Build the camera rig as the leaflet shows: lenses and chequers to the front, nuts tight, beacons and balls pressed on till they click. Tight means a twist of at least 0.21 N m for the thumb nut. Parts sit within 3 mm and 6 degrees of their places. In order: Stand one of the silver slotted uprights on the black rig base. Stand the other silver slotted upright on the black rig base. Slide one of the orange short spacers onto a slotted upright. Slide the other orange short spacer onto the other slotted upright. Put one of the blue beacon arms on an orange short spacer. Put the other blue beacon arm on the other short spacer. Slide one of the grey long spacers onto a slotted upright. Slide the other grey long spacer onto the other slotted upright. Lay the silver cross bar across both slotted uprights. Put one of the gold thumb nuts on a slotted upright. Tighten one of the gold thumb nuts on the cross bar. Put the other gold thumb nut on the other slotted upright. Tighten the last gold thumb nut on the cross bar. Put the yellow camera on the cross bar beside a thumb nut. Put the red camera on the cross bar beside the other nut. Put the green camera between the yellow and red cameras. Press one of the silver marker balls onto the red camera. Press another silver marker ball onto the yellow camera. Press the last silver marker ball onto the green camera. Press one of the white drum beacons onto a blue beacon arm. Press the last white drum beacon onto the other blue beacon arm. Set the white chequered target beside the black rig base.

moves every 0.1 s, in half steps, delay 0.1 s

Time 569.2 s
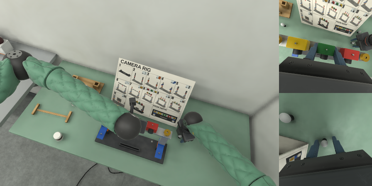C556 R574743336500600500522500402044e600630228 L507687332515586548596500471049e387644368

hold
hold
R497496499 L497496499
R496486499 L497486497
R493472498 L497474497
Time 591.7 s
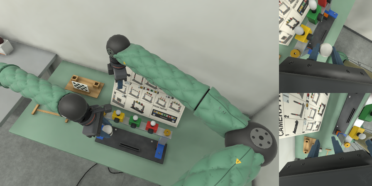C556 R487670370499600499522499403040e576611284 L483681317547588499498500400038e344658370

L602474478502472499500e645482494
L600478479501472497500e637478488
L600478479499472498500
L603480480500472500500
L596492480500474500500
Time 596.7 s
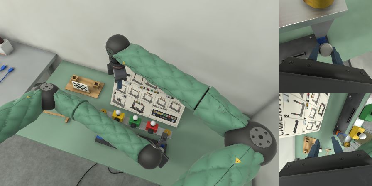C556 R487670371499600499523499403040e575611285 L539718308535588533568500427038e408674351

L497498499500500500500 B500500500
hold
hold
R497498499
L497498499502500499520
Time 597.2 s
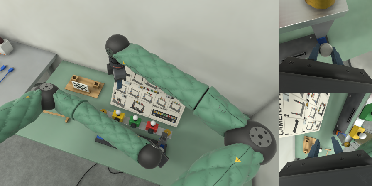C556 R487670371499600499523499403040e575611285 L539718308535588532568500427038e408674351

hold
L497498499500500500500
L497498499
hold
R509498495 L496494495
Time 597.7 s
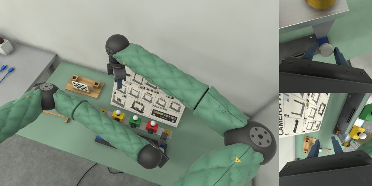C556 R487670371499600499523499403040e575611285 L539718308535588533568500427058e408674351

R526498490 L495488491498500501500
R551498482500502500500 L489470487
R571498478 L483448486499500503504
R586498473 L478424490e513468507
R594496472 L478408496499500503500e510456512
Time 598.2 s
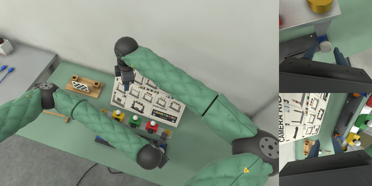C556 R495670368499600499522499402040e581612277 L538714306535588532568499427058e408672352

R602496470 L477396505e509450514
R604496469 L478390509497500503500e512448511
R603498468501500497500 L473394515497500503500e506450513
R601496468 L468396518497500503500e502452512
R593498471 L457410528497500503500e486460517
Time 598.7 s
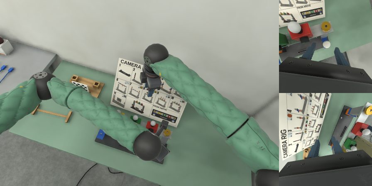C556 R521670361499600500522500402040e591614257 L533689307533589530568500427062e407659357

R590496474 L442422537497500503500e467466523
R569498480 L429446548497500503500
R544498488 L419464555497500503500
R523500493 L410478562497500503500
R505498496 L407488563497500503500
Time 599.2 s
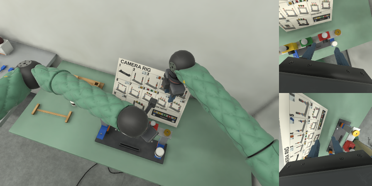C556 R544670355500600500522500402040e597616243 L517669318531591527568499426062e393652364

L408494560497500505500e419498521
L407496563e414498519
L407498563497500503500e411498516
L405502564497498503500e409506510
L408508562497498503500e413510504
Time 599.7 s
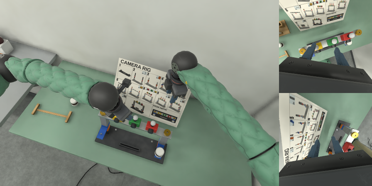C556 R545670355500600500522500402040e597616242 L493667334528593525567499426062e366653370

L410516560497500505500e415510502
L413532557e415516497
L419544555497500503500e420522492
L420556552497500503500
L423564549497500503500
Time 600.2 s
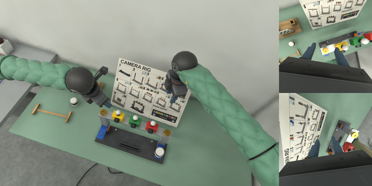C556 R545670354500600500522500402040e597616241 L471673350525594522568499426062e339656370

L426570546497500503500
L427572548
L429574548499500503500
L428576546497500505500
L430576545e445518478
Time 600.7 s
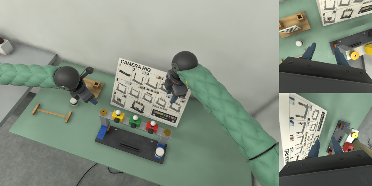C556 R545670354500600500522500402040e597616241 L453691362523595520567499426062e316665364

L432576544497500503500
L428576546497500503500
L428576546497500503500
L432572544499500503500
L434574544499500503500
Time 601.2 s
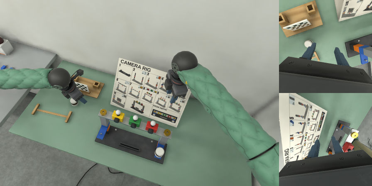C556 R545670354500600500522500402040e597616241 L437710373520596517567499426062e297669356

L437574541499498503500
L446570534497498503500e478510484
L462556525
L476542516
L489526506
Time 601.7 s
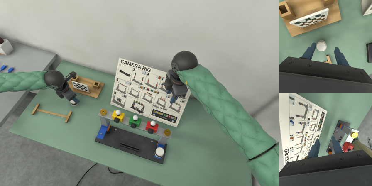C556 R545669354500600500522500402040e597616241 L421729384518597515568499427062e287672349

L496510501
hold
hold
hold
hold
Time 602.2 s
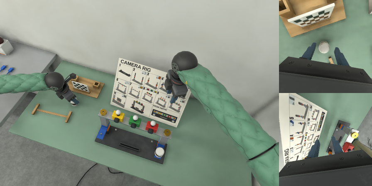C556 R545670354500600500522500402040e597616241 L420733385517597515568499427062e286673348

L496500499
R494498500 L496500501
L496500501
hold
hold
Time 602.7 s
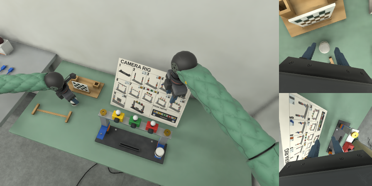C556 R545670354500600500522500402040e597616241 L420733385517597515568499427062e286673348

L495510497502500499500
L493520498
L492532496
L495536497
L497530499
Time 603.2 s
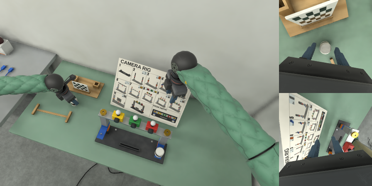C556 R545670354500600500522500402040e597616241 L419737385518597516568500427062e286675347

L500518500502500499500
hold
hold
hold
L497500499500500500466
